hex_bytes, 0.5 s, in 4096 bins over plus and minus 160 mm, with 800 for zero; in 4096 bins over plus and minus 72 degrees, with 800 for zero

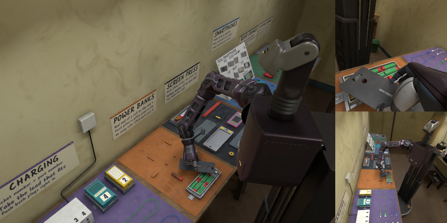R 161 995 841, 36 93 -2, -14 3 -99, 34, tips 14 7 105, 13 70 105, 6 38 53, -8 36 47, -18 35 43. Base. Camera 1885, 1 62 79, 100 -2 0

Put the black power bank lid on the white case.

932A0D8809967FC3A1C29800800800800800800800800800800800800800800800800800800
